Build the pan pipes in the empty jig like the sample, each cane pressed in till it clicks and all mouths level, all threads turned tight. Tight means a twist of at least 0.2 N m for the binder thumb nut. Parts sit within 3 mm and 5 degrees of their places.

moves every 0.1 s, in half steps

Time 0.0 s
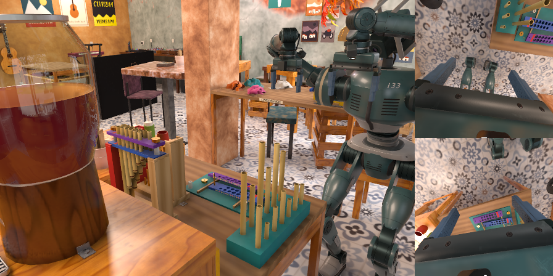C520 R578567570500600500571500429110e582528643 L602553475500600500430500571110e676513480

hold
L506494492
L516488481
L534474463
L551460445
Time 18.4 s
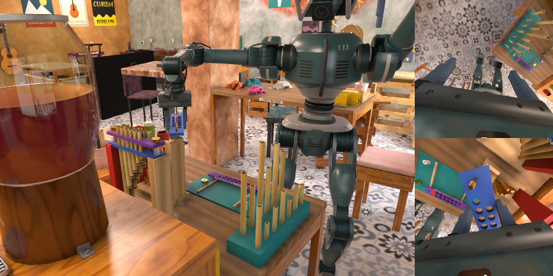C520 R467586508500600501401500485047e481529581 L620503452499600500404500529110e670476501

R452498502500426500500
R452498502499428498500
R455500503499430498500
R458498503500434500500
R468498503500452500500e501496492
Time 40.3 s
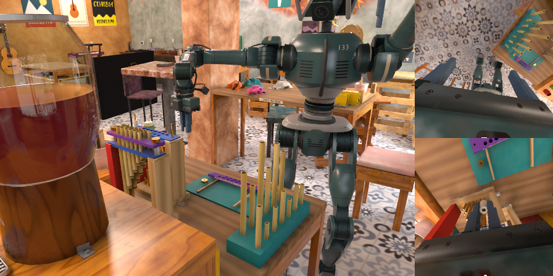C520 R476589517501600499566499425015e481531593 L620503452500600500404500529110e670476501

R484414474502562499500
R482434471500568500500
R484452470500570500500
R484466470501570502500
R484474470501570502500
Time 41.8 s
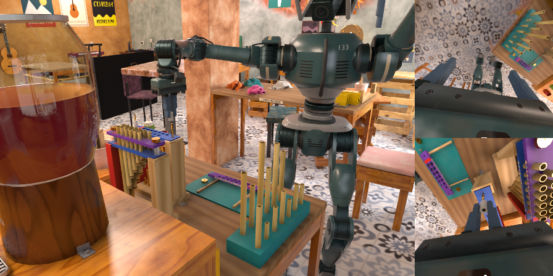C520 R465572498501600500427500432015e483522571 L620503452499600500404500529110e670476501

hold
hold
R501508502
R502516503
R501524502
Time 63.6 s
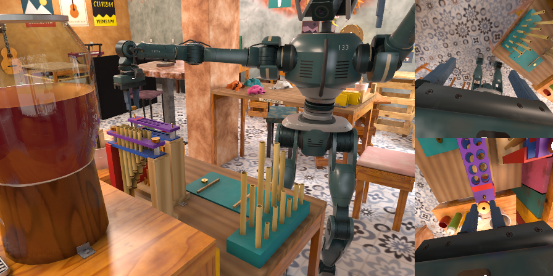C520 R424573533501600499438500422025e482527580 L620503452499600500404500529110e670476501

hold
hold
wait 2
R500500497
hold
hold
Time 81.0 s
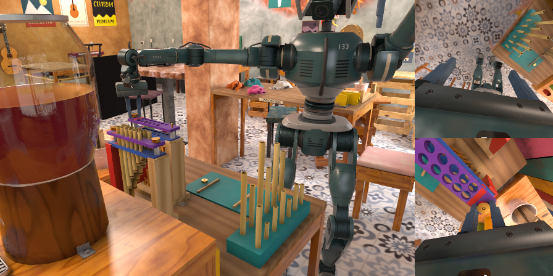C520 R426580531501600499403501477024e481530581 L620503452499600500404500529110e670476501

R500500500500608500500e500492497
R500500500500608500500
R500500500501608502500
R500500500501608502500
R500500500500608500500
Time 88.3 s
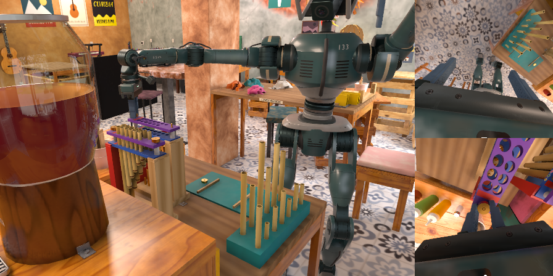C520 R426581531501600499484499401023e481530581 L620503452499600500404500529110e670476501

R500500500500608500500
R500500500500606500500
R498500501500608500500
R498500501500608500500e503492500
R500500500500608500500
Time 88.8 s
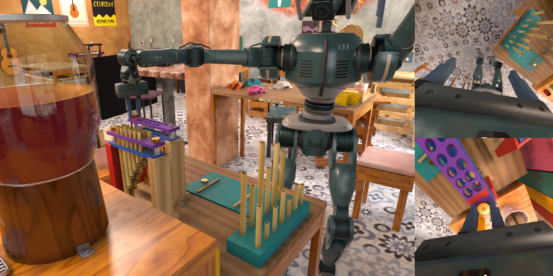C520 R426581531501600499409501458023e481529581 L620503452499600500404500529110e670476501

R500500500500608500500
R500500500500608500500
R498500501501606502500
R498500501501608502500
R498500501501608502500
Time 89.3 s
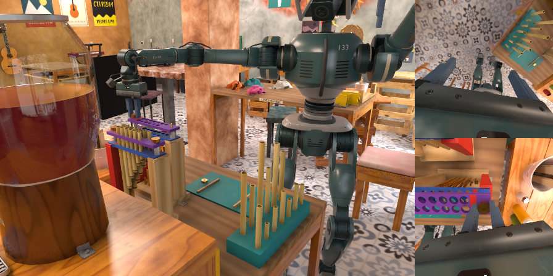C520 R426581531501600499415502553023e481529581 L620503452499600500404500529110e670476501

R498500501501608502500
R500500500501608502500
R500500500501608502500
R501500502501608502500
R500500503501608502500e500492500
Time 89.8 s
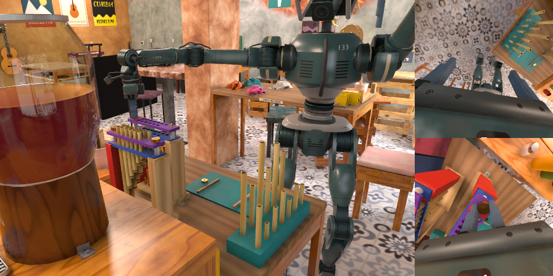C520 R426581531501600499496501600023e481530581 L620503452499600500404500529110e670476501

R498500501500608500500
R498500501500608500500
R500500500500608500500
R500500500500608500500
R500500500500608500500
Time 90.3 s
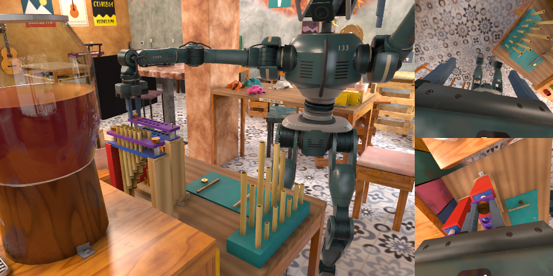C520 R426581531501600499581500559023e481529581 L620503452499600500404500529110e670477501

R498500501500608500500
R498500501500608500500
R498500501500608500500
R500500500500600500500
R500500500500564500500
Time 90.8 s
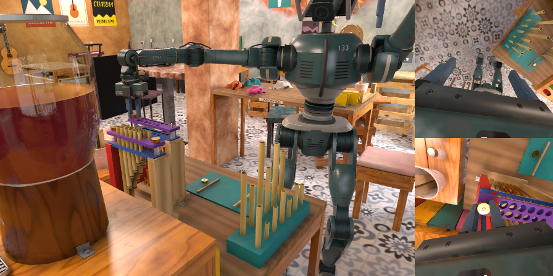C520 R426581531501600499597499475023e481529581 L620503452499600500404500529110e670477501

hold
R498500501500504500500
hold
R498500501500500500510
R500500500500500500509
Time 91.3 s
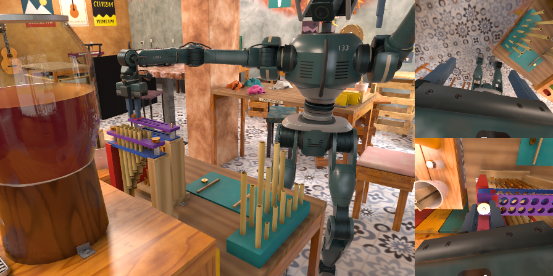C520 R426581531501600499590499456028e481529581 L620503452499600500404500529110e670477501

hold
hold
R500500500500492500500
R500500500500456500500
R500500500500416500500e501496502
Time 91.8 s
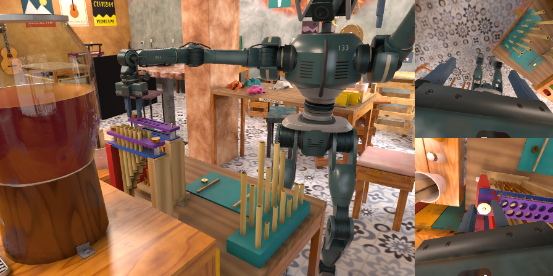C520 R426581531501600499597499476032e481529581 L620503452499600500404500529110e670477501

R500500500500398500500
R500500500500392500500
R500502500500392500500
R500500500500394500500
R500500500500392500500
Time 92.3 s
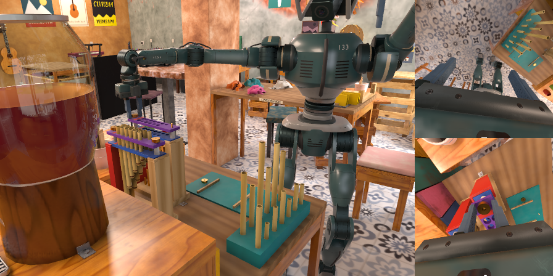C520 R426581531501600499574500567032e481529581 L620503452499600500404500529110e670476501

R500500500500392500500
R500500500500392500500
R500500500500392500500e501496502
R500500500500392500500
R499500498500392500500
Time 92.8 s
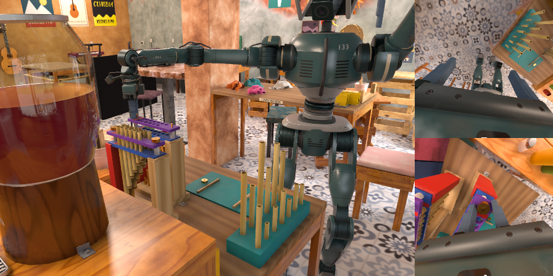C520 R426581531501600499485501599032e481529581 L620503452499600500404500529110e670476501

R499500498500392500500
R500500500500392500500
R501500502500392500500
R500500500500392500500
R500500500500394500500
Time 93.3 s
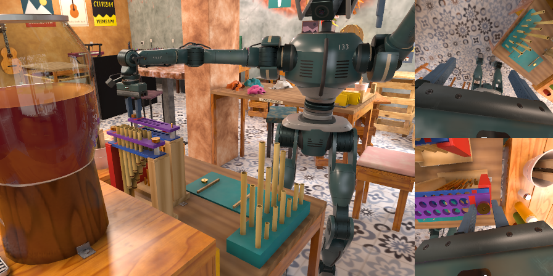C520 R426581531501600499409501542032e481530581 L620503452499600500404500529110e670476501

R500500500500394500500e500494500
R500500500500392500500
R499498498500392500500
R500500500502392499500
R500500500502392499500
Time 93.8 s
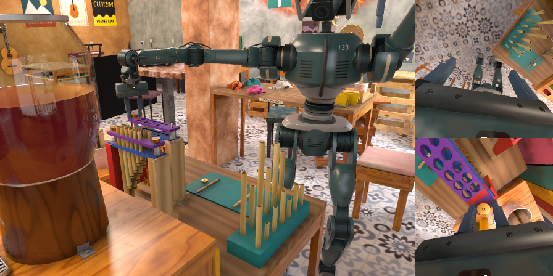C520 R426581531500600500415500448032e481529581 L620503452499600500404500529110e670476501

R500500500499392498500
R500500500499394498500
R500500503500392500500
R500500500500392500500
R500500500500394500500
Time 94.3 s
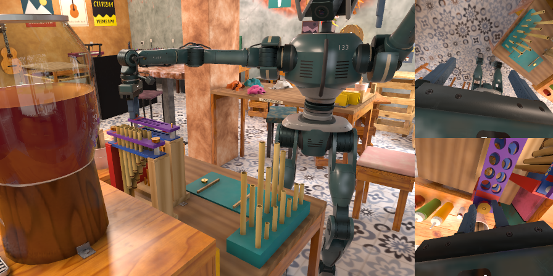C520 R426581531501600499496499400032e481530582 L620503452499600500404500529110e670476501

R500500500500400500500
R500500500500436500500
hold
R500500500500496500500
hold
R500500500500500500495
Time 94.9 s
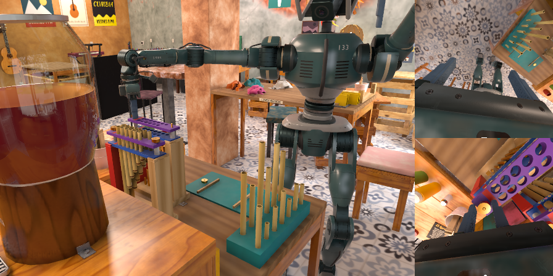C520 R426581531501600499533499406032e481530582 L620503452499600500404500529110e670476501

hold
hold
R500500500500500500495
hold
R500500500500500500495
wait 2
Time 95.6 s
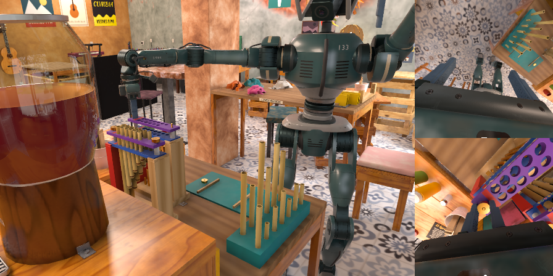C520 R426581531501600499533499406023e481530582 L620503452499600500404500529110e670476501

R500500500500508500500e500494500
R500500500500546500500e501494502
R500500500500588500500
R500500500500610500500
R500500500500614500500
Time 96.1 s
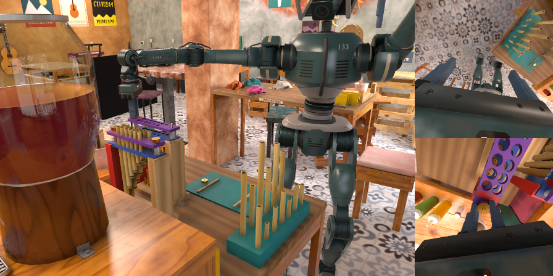C520 R426581531501600499481499402023e481530581 L620503452499600500404500529110e670476501

R500500500500612500500
R500500500500612500500
R500500500500614500500
R500500500500614500500e502492499
R500500500500614500500
